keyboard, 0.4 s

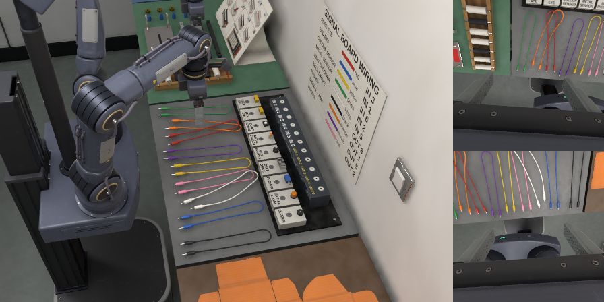R -63 944 1043, 0 100 0, 21 0 -98, 110. L -81 941 1429, 0 100 0, 21 0 -98, 110. Base. Camera 1328, 2 73 68, 100 -3 0

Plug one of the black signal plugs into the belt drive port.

R> d6 f20 s13 k1 j3 x40
